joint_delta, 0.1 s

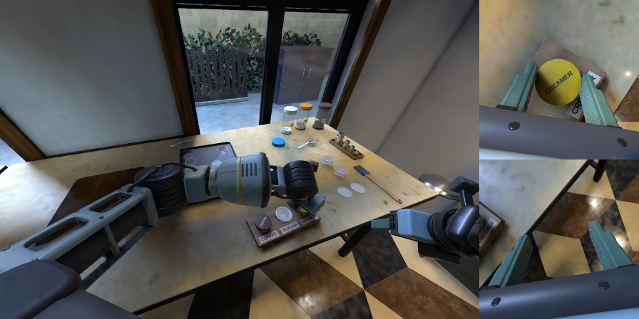R joints 87 57 -50 130 -125 95 62, 503 -268 134, 50 -1 -87, -3 -100 -1, 68. L joints 104 6 -82 82 -127 73 43, 586 -84 42, 38 -25 -89, -55 -83 0, 50. Torso joints 335. Base. Head 17 39. Camera 219 25 496, 74 23 -63, 29 -96 0

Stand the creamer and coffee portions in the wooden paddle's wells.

R498500499500499499500500 L503500489497503490505495 T501 B500500500 E499500
